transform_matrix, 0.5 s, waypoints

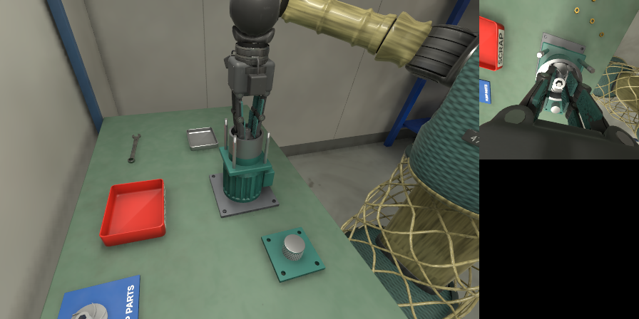R 642 -257 970, 0 0 -100, -99 15 0, 22. Camera 869 151 1234, -37 -70 -61, -90 43 5
matrix: -0.152 -0.988 -0.005 0.642 -0.988 0.152 0.000 -0.257 0.000 0.005 -1.000 0.970; gripper: 0.022

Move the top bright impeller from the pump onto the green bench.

matrix: -0.144 -0.990 -0.002 0.642 -0.990 0.144 -0.002 -0.259 0.003 0.002 -1.000 0.968
